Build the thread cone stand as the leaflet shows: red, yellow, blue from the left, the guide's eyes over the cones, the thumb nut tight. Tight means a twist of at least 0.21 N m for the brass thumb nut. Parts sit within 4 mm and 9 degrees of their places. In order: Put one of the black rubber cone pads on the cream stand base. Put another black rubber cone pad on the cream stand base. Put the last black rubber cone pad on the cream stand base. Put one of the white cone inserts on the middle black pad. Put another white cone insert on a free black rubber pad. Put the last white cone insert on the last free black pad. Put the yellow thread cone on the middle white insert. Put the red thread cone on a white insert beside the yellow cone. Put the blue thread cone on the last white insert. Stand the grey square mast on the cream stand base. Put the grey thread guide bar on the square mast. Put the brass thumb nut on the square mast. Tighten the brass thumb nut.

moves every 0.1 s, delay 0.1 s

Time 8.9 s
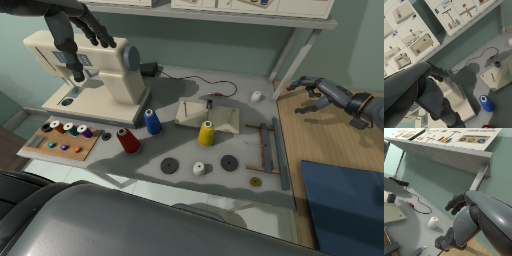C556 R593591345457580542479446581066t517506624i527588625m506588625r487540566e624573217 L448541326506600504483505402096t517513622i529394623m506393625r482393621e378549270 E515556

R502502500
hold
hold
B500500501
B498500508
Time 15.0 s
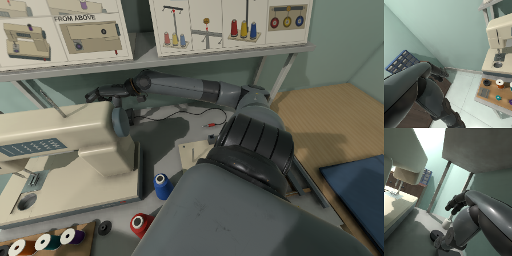C550 R414595350448581473415447503066t517506624i527588625m506588625r487540567e545573347 L397543204497600507590506457096t517513622i529394623m506393625r482393621e433551122 E440550

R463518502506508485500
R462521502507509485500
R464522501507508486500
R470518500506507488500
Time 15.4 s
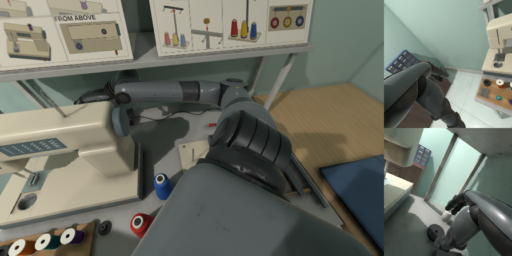C550 R398605351467593486406469510066t517506624i527588625m506588625r487540567e526575350 L397543204497600507590506457096t517513622i529394623m506393625r482393621e433551122 E440550

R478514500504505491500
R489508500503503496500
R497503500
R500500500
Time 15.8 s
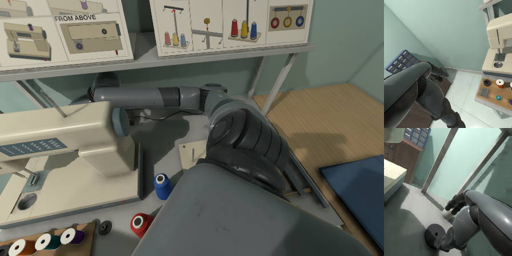C550 R393609351474596491404476514066t517506624i527588625m506588625r487540567e518578349 L397543204497600507590506457096t517513622i529394623m506393625r482393621e433551122 E440550

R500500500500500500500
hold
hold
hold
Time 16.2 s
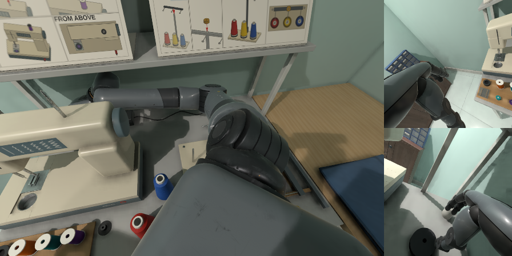C550 R392609351475596491404476514066t517506624i527588625m506588625r487540567e518578349 L397543204497600507590506457096t517513622i529394623m506393625r482393621e433551122 E440550

hold
R503499497500496500500t500498500i500502500m500501500
R506499494501491500500
R509498492502487500500
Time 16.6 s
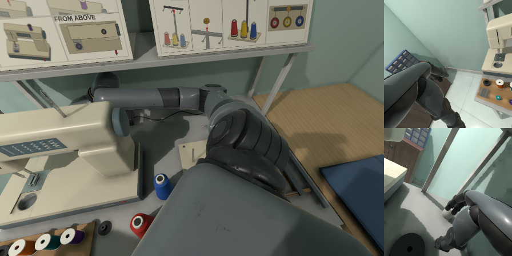C550 R393609350475596491403476510068t517505624i527589625m506589625r487540567e519576350 L397543204497600507590506457096t517513622i529394623m506393625r482393621e433551122 E440550

R510498490503485501500
R511498489503483501500
R511500489503483500500
R511500490503483500500
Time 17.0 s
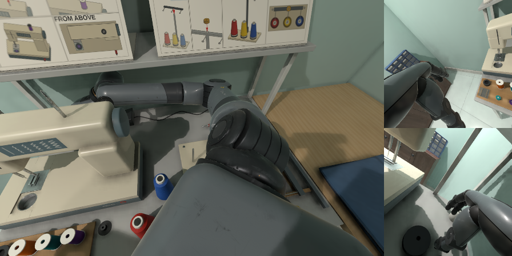C550 R398608346476597490405475483069t517504624i527590625m506589625r487540567e522573351 L397543204497600507590506457096t517513622i529394623m506393625r482393621e433551122 E440550

R511500489502483500500
R511500489502483500500
R511501490502483500500
R509502492502486500500
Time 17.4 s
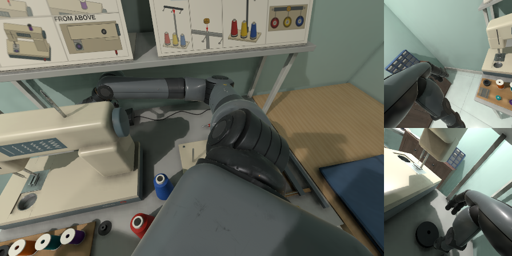C550 R402608341478597488411475462069t517504624i527590625m506589625r487540567e522571352 L397543204497600507590506457096t517513622i529394623m506393625r482393621e433551122 E440550

R506501494502490500500
R503501496501495500500
R501500498500498500500
hold
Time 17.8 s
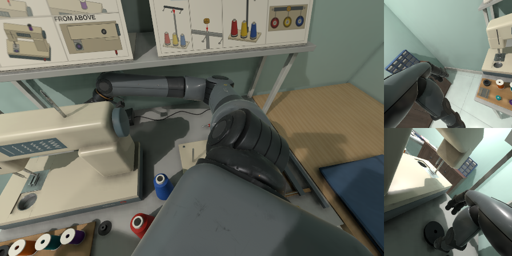C550 R405609339479597488416476451069t517504624i527590625m506589625r487540567e522572352 L397543204497600507590506457096t517513622i529394623m506393625r482393621e433551122 E440550

hold
R499507500502500496500
R498514500505500492500
R498517499507500488500
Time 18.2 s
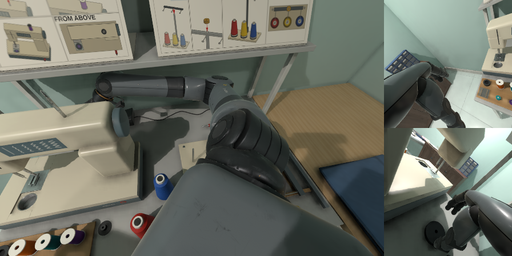C550 R404612339485598491416482450069t517504624i527590625m506589625r487540567e519571352 L397543204497600507590506457096t517513622i529394623m506393625r482393621e433551122 E440550

R498516499508500487500
R498514499506500490500
R499512499504500494500
R501507500
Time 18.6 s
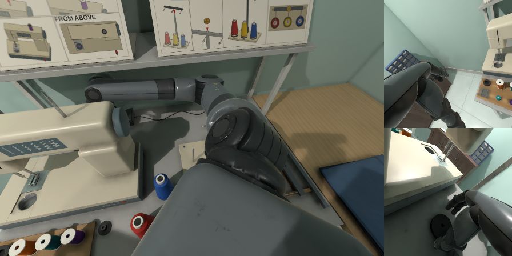C550 R404618339499600499414498449069t517504624i527590625m506589625r487540567e513571351 L397543204497600507590506457096t517513622i529394623m506393625r482393621e433551122 E440550

R501503501
R500501500
hold
hold
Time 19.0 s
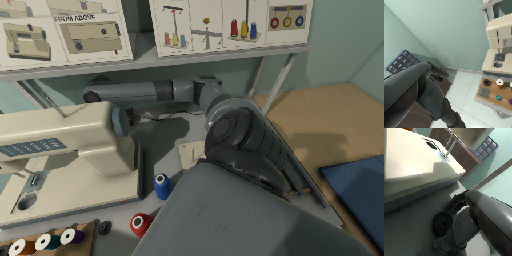C550 R404619339500600500414500449069t517504624i527590625m506589624r487540567e513571351 L397543204497600507590506457096t517513622i529394623m506393625r482393621e433551122 E440550

Rm500501500
Rt500505500i500495500m500495500
Rt500511500i499489500m500489500
Rt500511500i499489500m500488500
Rt500505500i499494500m500494500
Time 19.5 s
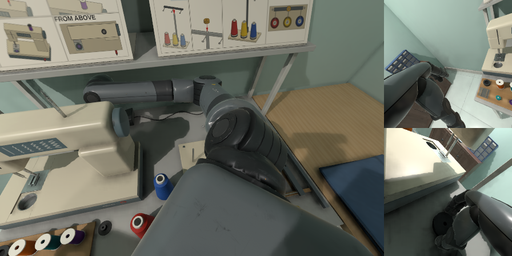C550 R404619339500600500414500449053t517512624i527581625m506580624r487540567e513571351 L397543204497600507590506457096t517513622i529394623m506393625r482393621e433551122 E440550

Rt500503500i500499500m500501500r500500499
Rt500510499i500497499m500498499r500500497
Rt501515498i500494499m500495499
Rr500500497
R500496500499500502500t501515498i499490499m500491499r500500497
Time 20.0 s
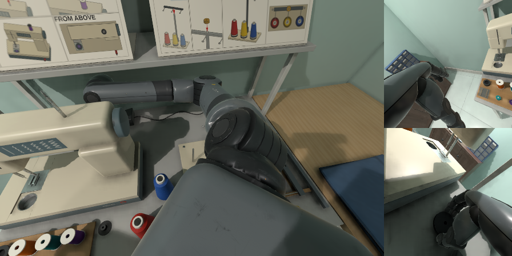C550 R404619339500600500414500449049t517514623i527581624m506580624r487540564e513571351 L397543204497600507590506457096t517513622i529394623m506393625r482393621e433551122 E440550

R501488501497500505500t501515498r500500497
R501483502494501509500i499490499m500491498r500500497
R502482502492502513500t501516498r500500497
R500484505492504514500
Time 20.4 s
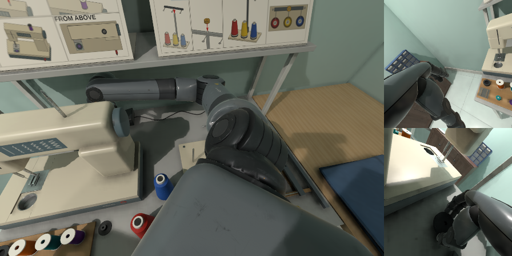C550 R404614339490599494414488450046t517515623i526578624m506577624r487540561e519572352 L397543204497600507590506457096t517513622i529394623m506393625r482393621e433551122 E440550

R498483509493507512500m500493499r500501497
R495483511493511510500
R494484513494513509500
R493485514494514508500r500501499
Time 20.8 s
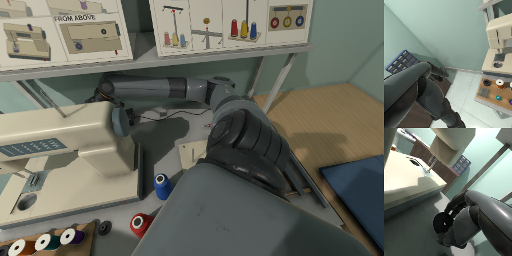C550 R402606343472595486412469463045t516515624i526578624m506577624r487541557e525572351 L397543204497600507590506457096t517513622i529394623m506393625r482393621e433551122 E440550

R493485514494515507500e510498500
R493485514495515507500e509498500
R493485515495515508500e507501499
R492485514495514508500e506504498
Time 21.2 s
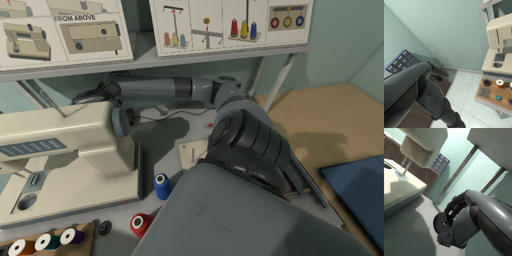C550 R399599350457589486411456489045t516515624i526578624m506577624r487542557e529572351 L397543204497600507590506457096t517513622i529394623m506393625r482393621e433551122 E440550

R492485514494514507500
R493486512495513507500
R495489510496511506500
R497494506498507504500
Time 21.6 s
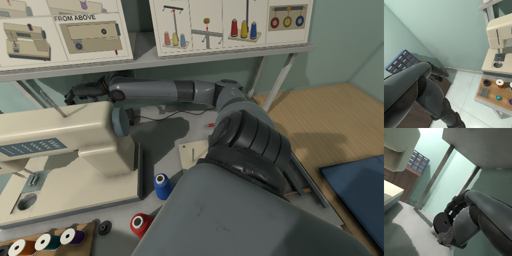C550 R396593355447584488415448507045t516515624i526578624m506577624r487542557e530577349 L397543204497600507590506457096t517513622i529394623m506393625r482393621e433551122 E440550

R499497503
R500500501500501500500
R500500500
hold
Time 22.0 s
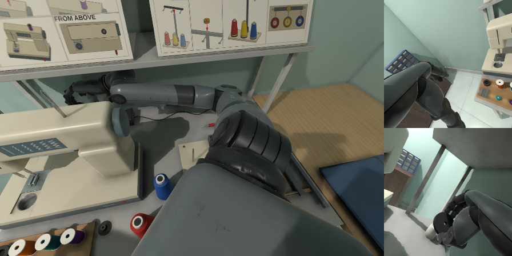C550 R395592356445583489416446511045t516515624i526578624m506577624r487542557e530578349 L397543204497600507590506457096t517513622i529394623m506393625r482393621e433551122 E440550

B498500497
Rt503515498r500501500 B491500489
B481500478
B471501470
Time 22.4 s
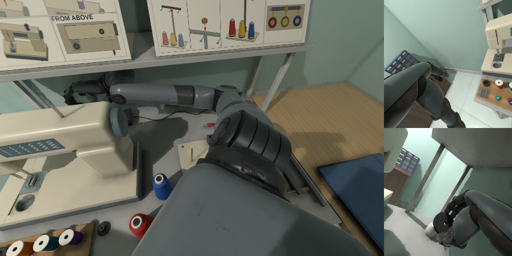C550 R395592356446583489416447511045t518515624i526578624m506577624r486543557e531578348 L397543204497600507590505457096t517513622i529394623m506393625r482393621e434551122 E440550

R504497500 L504498500 B462501465
R503498500 B454501457
B447501447
B442502438
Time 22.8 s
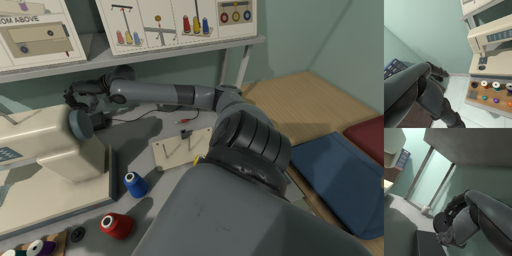C550 R395592356445583489416446511045t518515624i526578624m506577624r486543557e530578348 L397543205497600507590505457096t517513622i529394623m506393625r482393621e433551122 E440550

R502499500 L502499500 B438502430
R502499500t500516498m500494499 B435503426
B434503424
L500500499 B435503423
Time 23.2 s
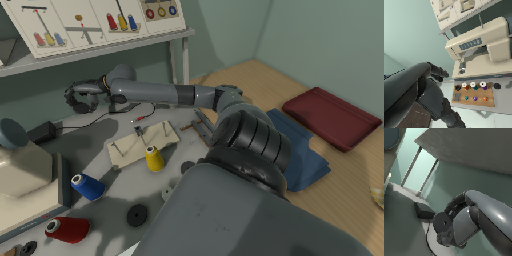C550 R395592356445583489416446511045t517516624i526578624m506577624r486543557e537578346 L397543205497600507590506457096t517513622i529394623m506393625r482393621e433551122 E440550

R500499499 B437503425
B441503428
B446503433
B452502442
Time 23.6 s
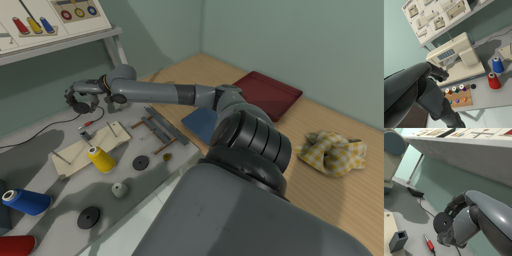C550 R395592357445583489417446511045t517516624i526578624m506577624r486543557e530578349 L397542205497600507590506457096t517513622i529394623m506393625r482393621e432550122 E440550

R498501499 L498501499 B460501452
B469501462
R497501499 B478500472
L498501500 B487500484
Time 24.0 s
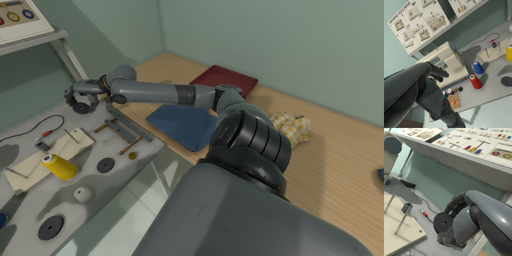C550 R395592356445583489417446511045t517516624i526578624m506577624r486543557e531578348 L397543205497600507590506457096t517513622i529394623m506393625r482393621e432551122 E440550

R497501500
hold
R498501500 L498501500
hold
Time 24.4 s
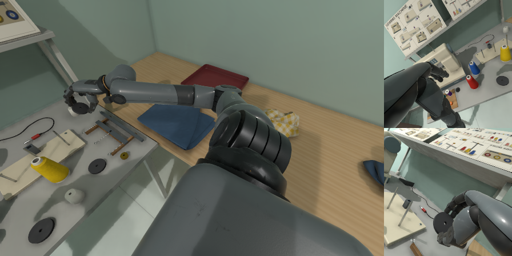C550 R395592356445583489416446511045t517516624i526578624m506577624r486543557e530578349 L397543204497600507590506457096t517513622i529394623m506393625r482393621e433551122 E440550

hold
hold
hold
hold
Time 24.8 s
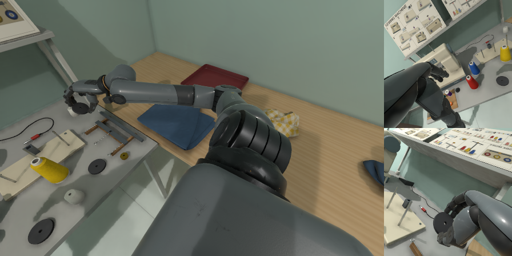C550 R395592356445583489416446511045t517516624i526578624m506577624r486543557e530578349 L397543204497600507590506457096t517513622i529394623m506393625r482393621e433551122 E440550

hold
hold
E506498
E526492
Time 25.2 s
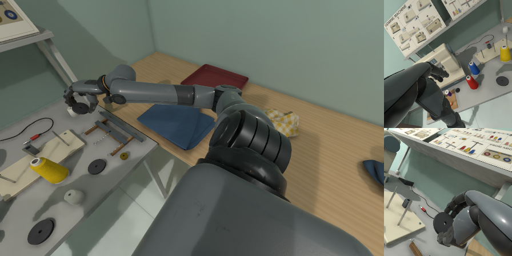C550 R395592357445583489416446512045t517516624i526578624m506577624r486543557e530578348 L397543205497600507590506457096t517513622i529394623m506393625r482393621e432551122 E440550

Rt502515497 E558483
E592474
E620466
E636462
